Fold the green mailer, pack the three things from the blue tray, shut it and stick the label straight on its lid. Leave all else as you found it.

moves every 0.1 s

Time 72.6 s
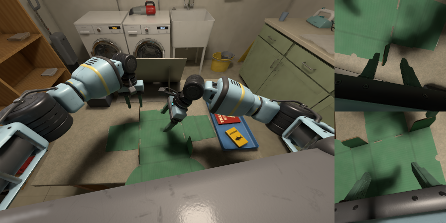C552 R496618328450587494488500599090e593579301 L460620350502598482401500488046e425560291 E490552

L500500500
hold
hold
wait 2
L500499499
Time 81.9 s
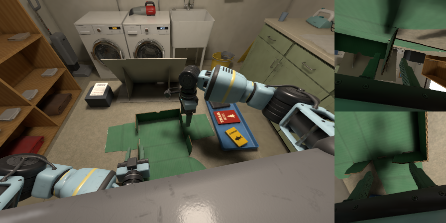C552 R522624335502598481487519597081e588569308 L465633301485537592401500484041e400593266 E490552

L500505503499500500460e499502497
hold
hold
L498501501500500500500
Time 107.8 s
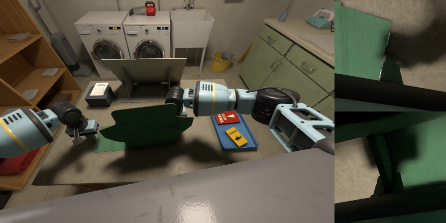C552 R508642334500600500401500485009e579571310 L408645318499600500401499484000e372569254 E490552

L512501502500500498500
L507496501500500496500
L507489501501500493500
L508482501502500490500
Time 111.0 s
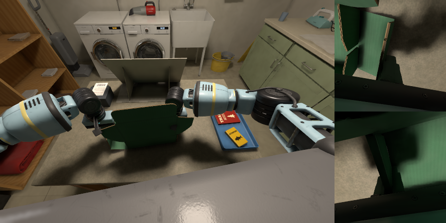C552 R508642334500600500401500486009e579571309 L430633321497600500401497484000e380566265 E490552

hold
L499499500
L496488499500500496500
L493477499501500492524
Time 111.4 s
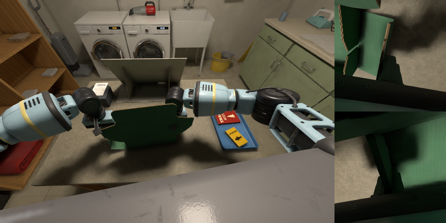C552 R508642334500600500401500485009e579571309 L430633321497600500401497484000e379565264 E490552

L490471499501500492500
L489472498501500493540
L491480499501500493540
L494490499501500493540
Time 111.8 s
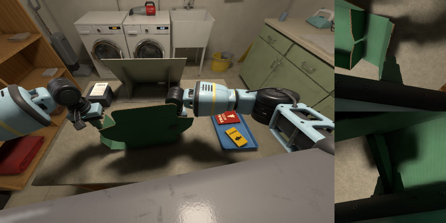C552 R508642334500600500401500486009e579571309 L425620320510599502402510484000e373561258 E490552

L497498499500500496540
L499501500500500499540
L501502501500500500540
L501501501500500500540
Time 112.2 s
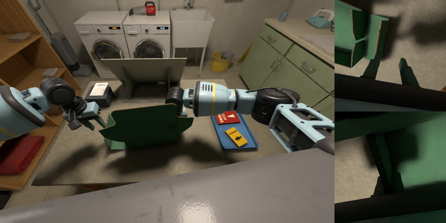C552 R508642334500600500401500485009e579571309 L424620320513599502402513484042e371561257 E490552

L500501501500500500535
L500500500
hold
L501499500500500500486
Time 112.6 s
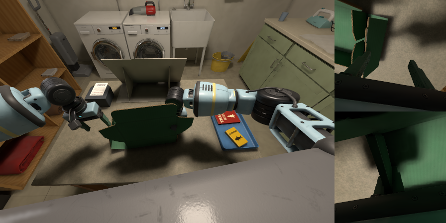C552 R508642334500600500401500486009e579571309 L424620320513599502402513484084e371561257 E490552

L504492501499500504500
L510485502498500510474
L520483504497500516500
L526487505496500521497e534487541
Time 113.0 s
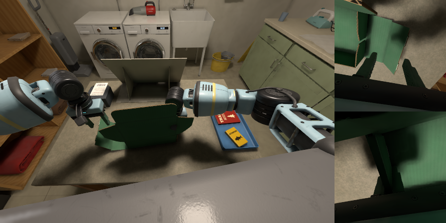C552 R508642334500600500401500486009e579571309 L429615321500600500401500484058e377559264 E490552

L525498505496500523500
L519509504497500520494
L508519501498500512500
L497524500499500504488
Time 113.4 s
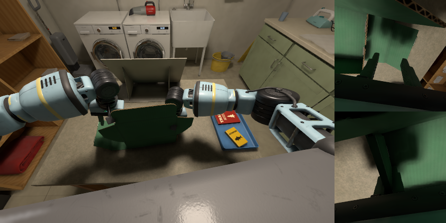C552 R508642334500600500401500486009e579571309 L437617322473596496405473485048e391558277 E490552

L492525499
L493522499500500500464
L496513500
L499505500
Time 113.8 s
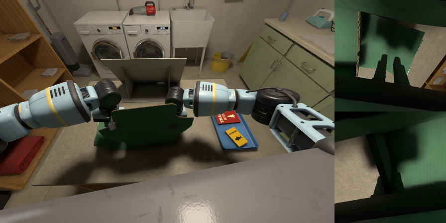C552 R508642334500600500401500486009e579571309 L434626321472596495405472485008e391562276 E490552

hold
hold
hold
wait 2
L487493498502500490540
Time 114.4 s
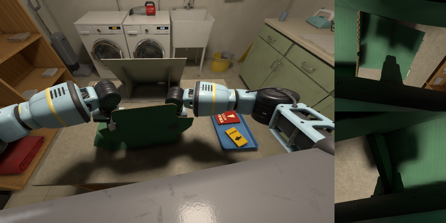C552 R508642334500600500401500486009e579571309 L434626321474596495405474485000e390562276 E490552

L475486496503500480540
L469488495504499476540
L474495496504500476540
L482502498504500477540
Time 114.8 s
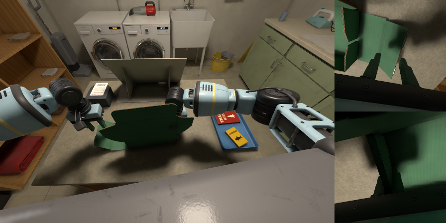C552 R508642334500600500401500486009e579571309 L422622319508600501402508484049e374561260 E490552

L490505499504500479538
L495505500502500487500
L498503501
L500502501e499497500
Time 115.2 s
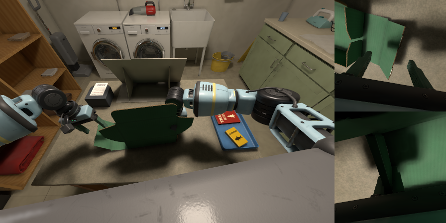C552 R508642334500600500401500486009e579571309 L420624319524597504404524485080e369563252 E490552

L500501500500500500500
hold
hold
L500515500
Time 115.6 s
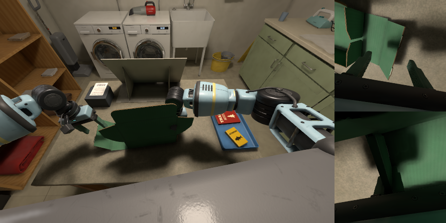C552 R508642334500600500401500486009e579571309 L420624319524597504404524485080e368562252 E490552

L500529500500500500492
L501533500
L502526501500500501474
L506512501500500504500
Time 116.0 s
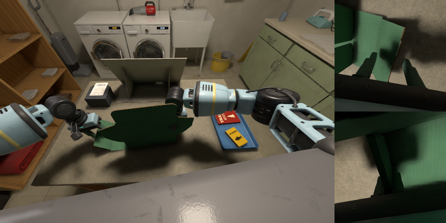C552 R508642334500600500401500486009e579571309 L421636319524597503404524485058e370567252 E490552

L511499503499500508460
L517491504498500512471
L518490503497500515468
L515492502498499514500
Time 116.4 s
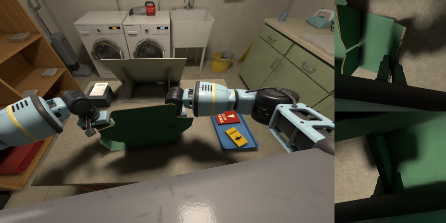C552 R507642334500600500401500485009e579571309 L429633320506600501401506485003e376566260 E490552

L508494502498499513500
L502497501
hold
L498501500500499501500
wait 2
